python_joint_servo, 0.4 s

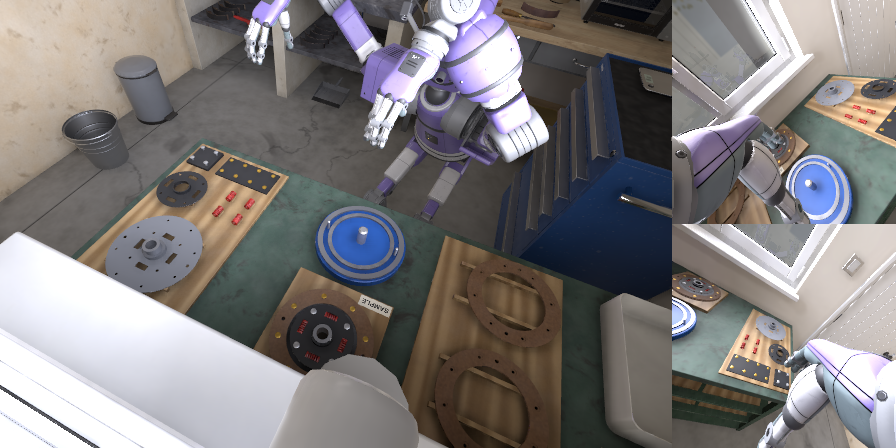R joints 45 124 34 93 117 -84 20, 462 -352 293, 1 0 -100, 100 0 1, 96, tips 15 -12 123, 21 106 124, 4 106 125, -13 107 122. L joints 164 17 -61 74 77 -115 53, 542 55 328, 0 0 -100, -100 0 0, 96, tips 15 12 123, 21 -106 124, 4 -106 125, -13 -107 122. Torso joints 178. Base. Camera 1051 306 730, -49 -33 -80, -64 77 7
right.servo_j([0.778, 2.159, 0.585, 1.615, 2.050, -1.472, 0.352])
right.gripper.move(0.096)
right.move_thumb(0.015, -0.012, 0.123)
right.move_index(0.021, 0.106, 0.124)
right.move_middle(0.004, 0.106, 0.125)
right.move_ring(-0.013, 0.107, 0.122)
left.servo_j([2.855, 0.302, -1.063, 1.289, 1.347, -2.010, 0.917])
left.gripper.move(0.096)
left.move_thumb(0.015, 0.012, 0.123)
left.move_index(0.021, -0.106, 0.124)
left.move_middle(0.004, -0.106, 0.125)
left.move_ring(-0.013, -0.107, 0.122)
torso.move(0.178)
base.move(0.000, 0.000, 0.000)

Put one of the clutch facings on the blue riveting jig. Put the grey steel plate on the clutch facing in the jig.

right.servo_j([0.779, 2.160, 0.585, 1.616, 2.051, -1.473, 0.352])
left.servo_j([2.856, 0.305, -1.062, 1.291, 1.348, -2.012, 0.918])
base.move(0.083, -0.020, 0.168)
